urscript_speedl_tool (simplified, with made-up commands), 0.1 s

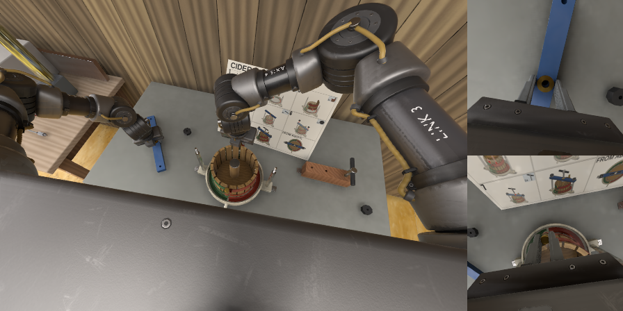R 28 581 360, 11 96 27, 95 -1 -32, 15. L -365 720 444, -11 95 30, 94 0 35, 36. Base. Camera 1497, 0 89 46, 100 0 0

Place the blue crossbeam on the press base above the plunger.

right: speedl(in_tool([0.001, -0.009, -0.010, 0.00, 0.00, 0.00]), a=5)
right: rq_move(194)
left: speedl(in_tool([0.017, -0.005, -0.038, 0.00, 0.00, 0.00]), a=5)
left: rq_move(195)
set_base([0.000, 0.000, 0.00])
